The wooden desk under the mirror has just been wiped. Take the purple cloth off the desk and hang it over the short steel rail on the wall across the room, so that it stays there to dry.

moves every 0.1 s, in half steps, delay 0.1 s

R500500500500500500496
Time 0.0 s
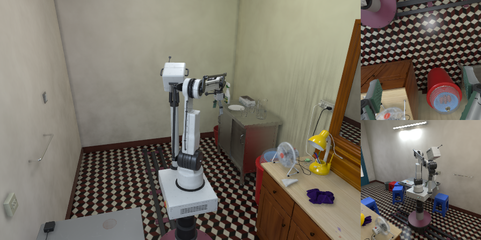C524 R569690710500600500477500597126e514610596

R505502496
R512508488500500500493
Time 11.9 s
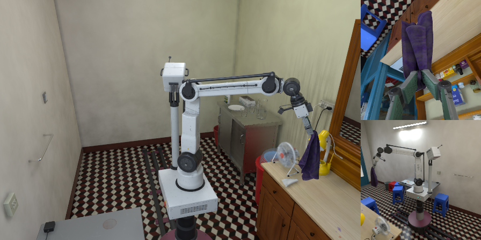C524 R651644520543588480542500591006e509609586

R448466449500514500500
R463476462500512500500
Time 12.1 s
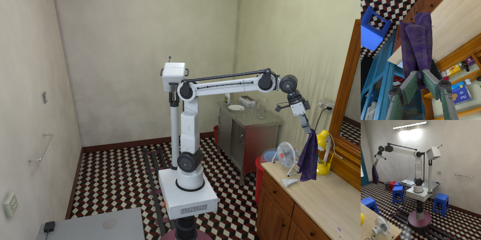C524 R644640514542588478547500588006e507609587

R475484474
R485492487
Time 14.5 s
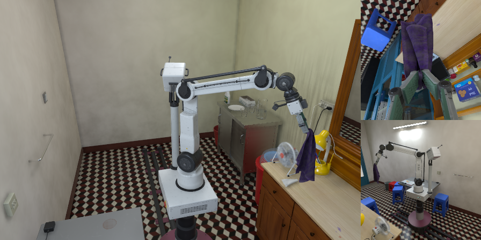C524 R641638511542588476550500587006e507609588

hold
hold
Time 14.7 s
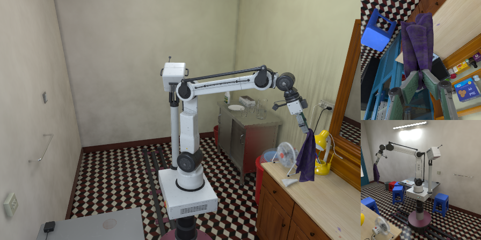C524 R641638511542588476550500587006e507609588

B500501497
B500502492
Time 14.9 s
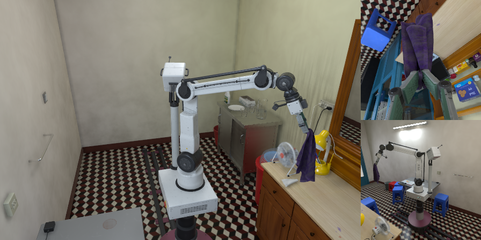C524 R641638510542588476550500587006e507609588

B500503487
B500503482
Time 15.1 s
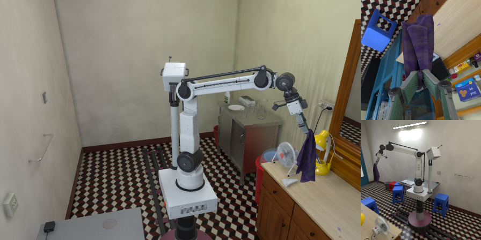C524 R639638508541588476551500586006e507609588

B500504477
B500506473
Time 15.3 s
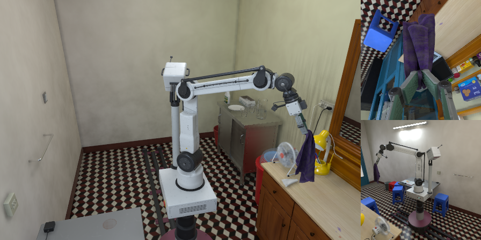C524 R637638506540588475553500585006e507609589

B500508469
B499509464
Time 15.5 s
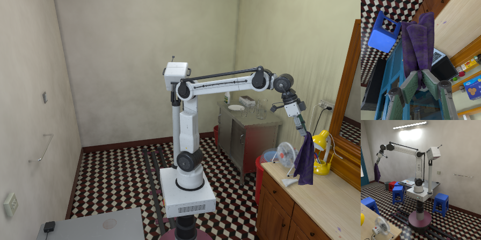C524 R632638500539588472558500581006e506609590

B499510460
B499512456
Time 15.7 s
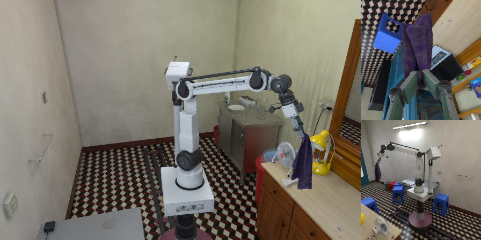C524 R625638494537588470563500578006e506609592

R503500503498502501500 B497514452
R498498501 B496516448
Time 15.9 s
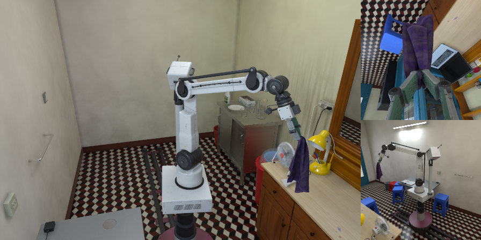C524 R618638488535588467569500573006e505609595

B496518444
B495520441
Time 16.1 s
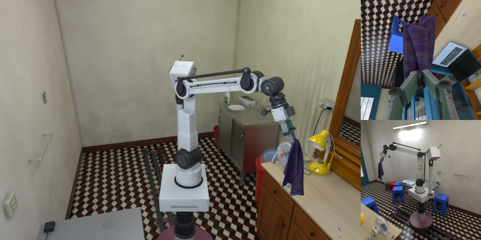C524 R610638484533588465573500568006e505609598

B493522437
B491524434
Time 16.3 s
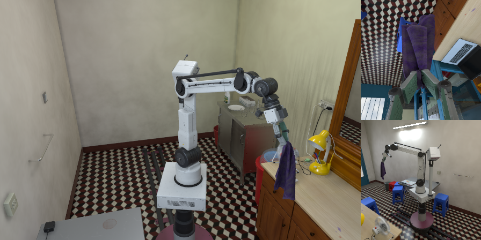C524 R598638479529588462579500561006e504609603

B489526431
B486527429
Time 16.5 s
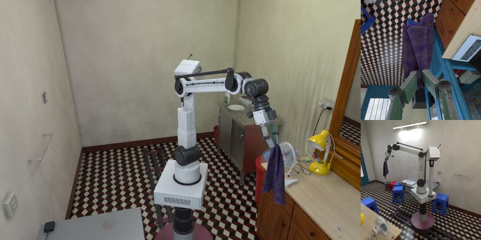C524 R584638475525588459585500552006e503609608

B483529426
B481530424
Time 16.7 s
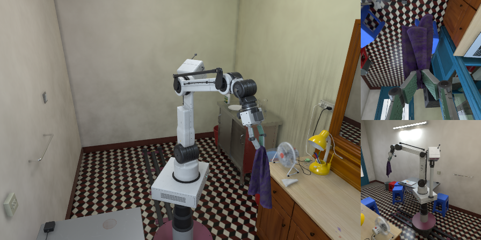C524 R567638473520588457591500542006e501609615

B478530422
B475530420
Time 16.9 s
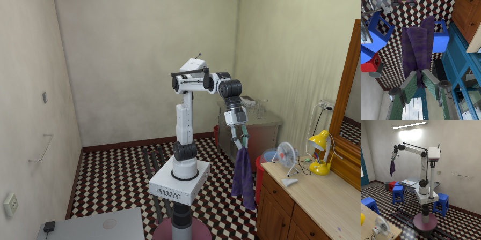C524 R548638473515588454595500531006e499609622

B472530418
B468530417
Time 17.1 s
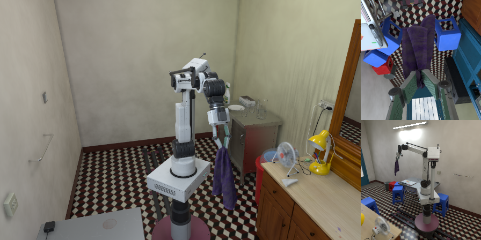C524 R527638476509588453598500519006e497609630

B466528416
B463526416
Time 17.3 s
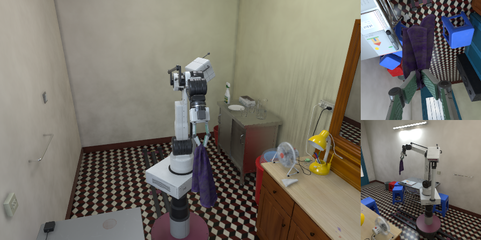C524 R499638485501588452600500503006e494609639

B461524415
B459523414
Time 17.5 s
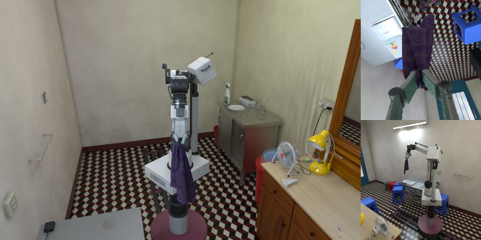C524 R482638491497588452600500493006e492609648

B458520414
B457516415
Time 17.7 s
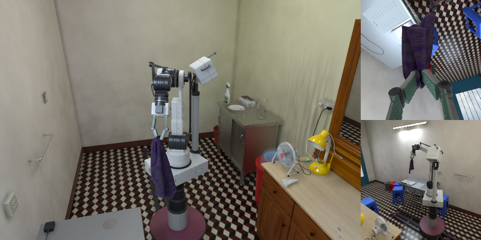C524 R454638507489588453597500477006e489609658

B457513416
B457510417
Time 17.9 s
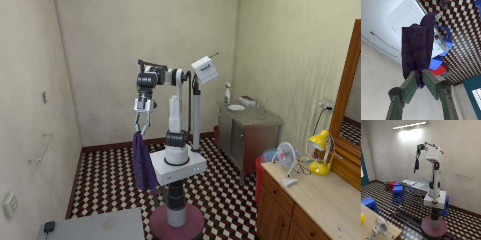C524 R437638518484588455595500467006e487609667

B457507417
B458504418
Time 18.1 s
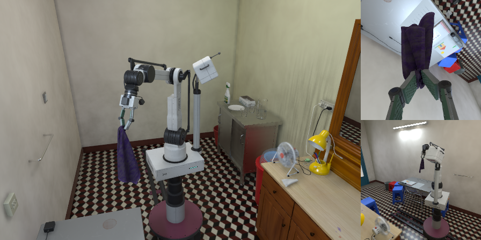C524 R410638540477588458588500453006e484609676

B460501420
B463499422
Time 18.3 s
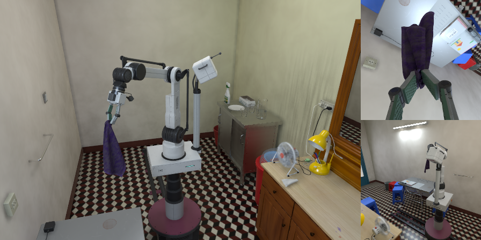C524 R396638554473588460583500445006e481609685

B465497424
B467495427
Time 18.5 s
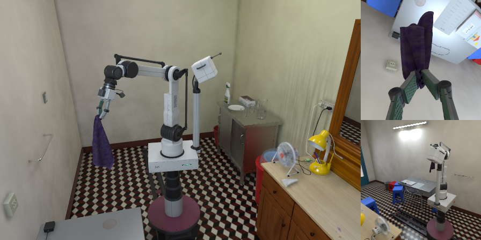C524 R379638573469588464576500435006e479609692

B470494430
B473493432
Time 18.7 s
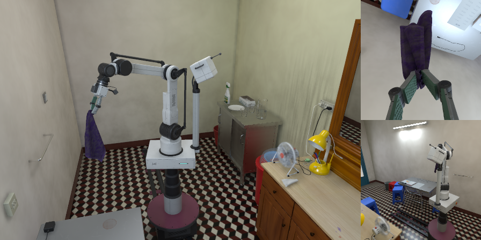C524 R364638591465588467568500427006e477609698

B475492434
B478491438
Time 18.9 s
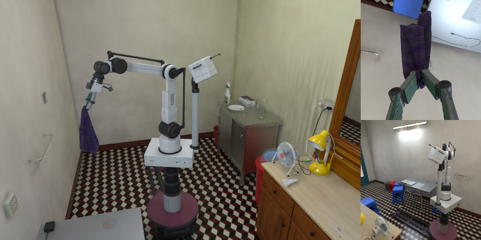C524 R352638609462588471560500420006e475609704

B481491441
B483492445
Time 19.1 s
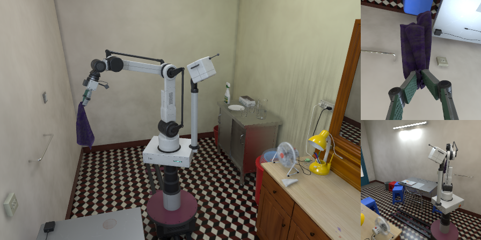C524 R340638630459588476550500414006e473609709

B485492449
B488492453
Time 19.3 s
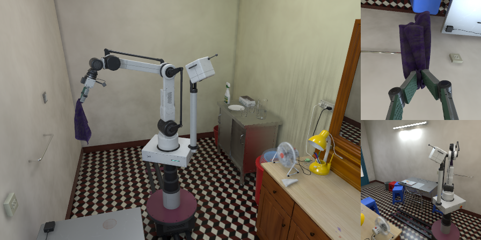C524 R333638645457588479543500410005e472609712

B490493456
B491494460
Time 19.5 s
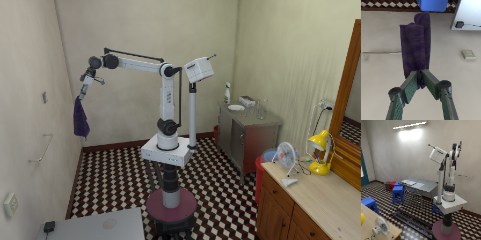C524 R328638655456588482539500408005e471609715

B492494465
B494495470
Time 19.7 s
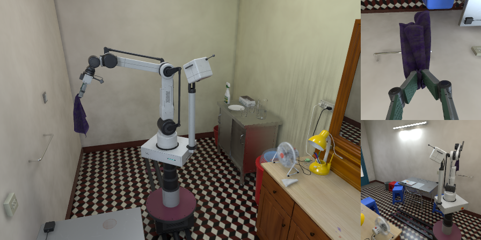C524 R325638666455588484533500406005e470609717

B496496474
B497497478
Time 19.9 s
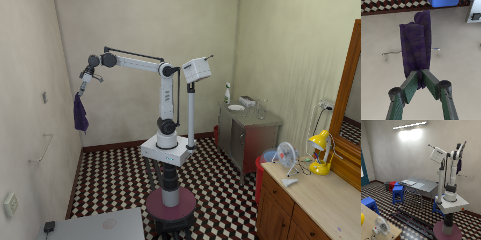C524 R322638674454588486529500404005e470609719

B497497483
B498498488
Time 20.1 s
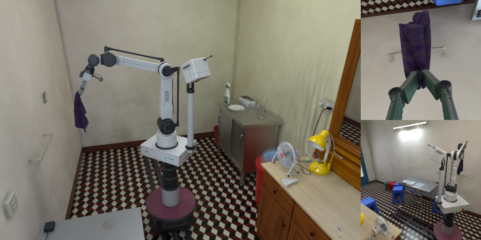C524 R320638680453588488525500403005e469609719

B498499493
hold
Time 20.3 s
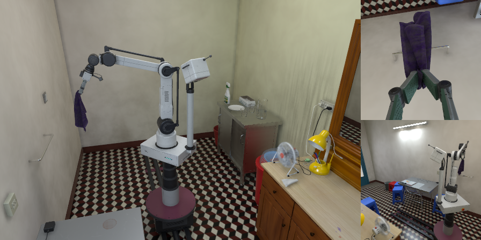C524 R319638682453588489524500403005e469609720

hold
hold
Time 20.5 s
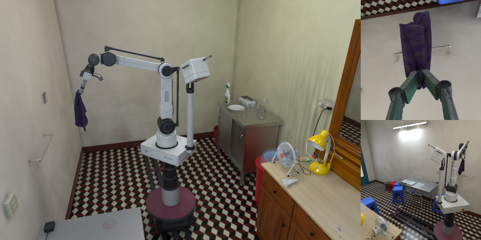C524 R319638683453588489524500403005e469609720

hold
hold
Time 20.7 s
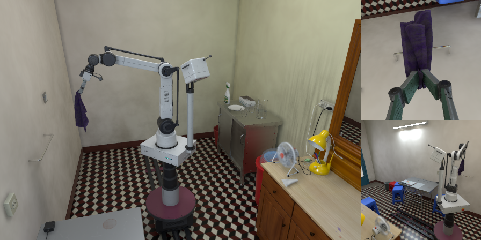C524 R319638683453588489524500403005e469609720

hold
hold
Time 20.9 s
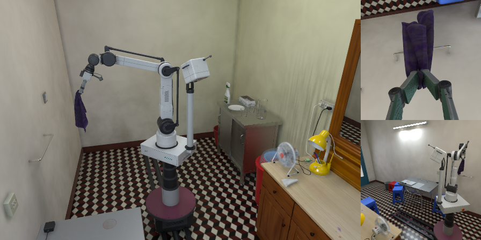C524 R319638683453588489524500403005e469609720

hold
hold
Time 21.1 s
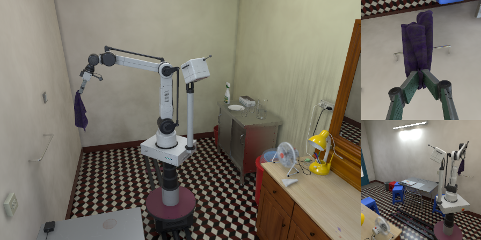C524 R319638683453588489524500403005e469609720

hold
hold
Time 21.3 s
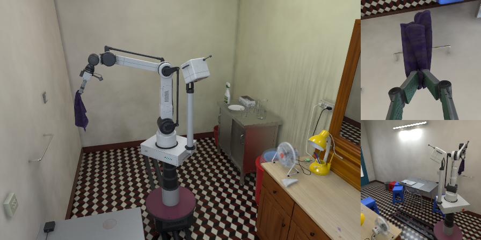C524 R319638683453588489524500403005e469609720

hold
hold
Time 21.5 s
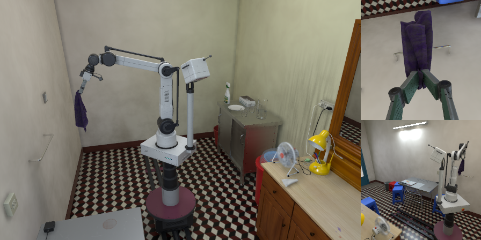C524 R319638683453588489524500403005e469609720

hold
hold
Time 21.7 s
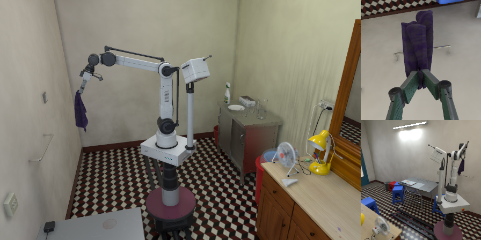C524 R319638683453588489524500403005e469609720

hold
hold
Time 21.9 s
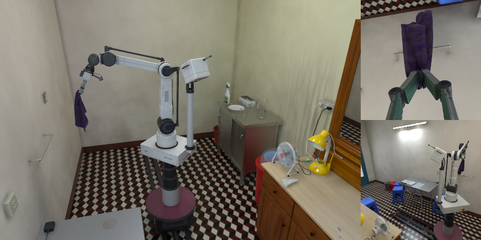C524 R319638683453588489524500403005e469609720

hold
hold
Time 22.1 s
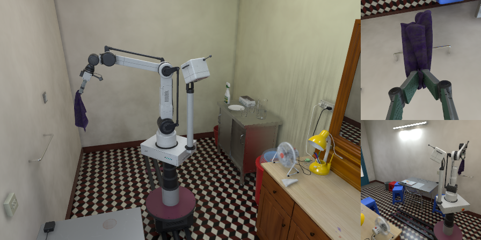C524 R319638683453588489524500403005e469609720

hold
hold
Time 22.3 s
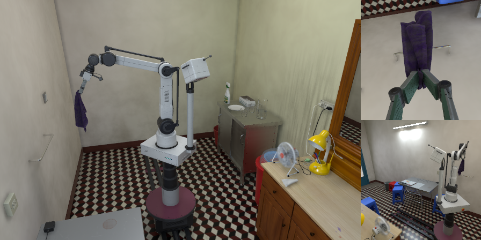C524 R319638683453588489524500403005e469609720

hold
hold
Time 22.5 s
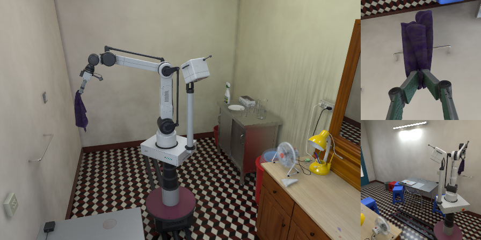C524 R319638683453588489524500403005e469609720

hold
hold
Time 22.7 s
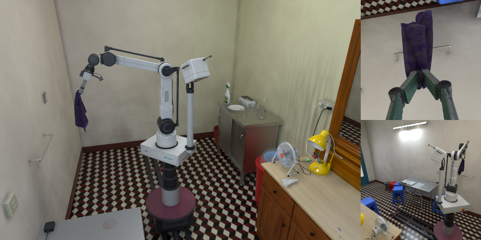C524 R319638683453588489524500403005e469609720

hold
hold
